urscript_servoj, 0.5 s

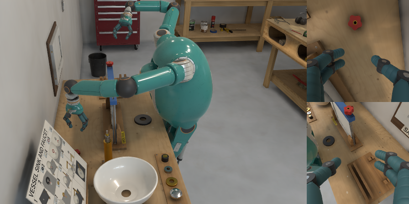R joints 86 139 -77 117 -24 72 -160, 273 -398 403, 33 62 -71, 88 -47 0, 63, tips 0 -41 145, 12 40 147, -12 40 147. L joints 88 51 -85 71 -83 77 14, 562 231 140, -1 -1 -100, 92 -40 -1, 50, tips 0 34 145, 12 -33 146, -12 -33 146. Torso joints 484. Base. Camera 419 1564 1069, -16 -84 -51, -98 17 3
servoj([1.4932, 2.4215, -1.3414, 2.0419, -0.4252, 1.2555, -2.7947]) # right
rq_move(127) # right
set_thumb([0.000, -0.041, 0.145]) # right
set_index([0.012, 0.040, 0.147]) # right
set_middle([-0.012, 0.040, 0.147]) # right
servoj([1.5428, 0.8875, -1.4772, 1.2329, -1.4492, 1.3520, 0.2420]) # left
rq_move(155) # left
set_thumb([0.000, 0.034, 0.145]) # left
set_index([0.012, -0.033, 0.146]) # left
set_middle([-0.012, -0.033, 0.146]) # left
set_torso([0.484])
set_base([0.000, 0.000, 0.0000])

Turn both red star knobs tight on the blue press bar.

servoj([1.4452, 0.8863, -1.4912, 1.0726, -1.4550, 1.2751, 0.3758]) # left
rq_move(154) # left
set_middle([-0.012, -0.032, 0.146]) # left
set_base([0.000, 0.000, -0.0001])
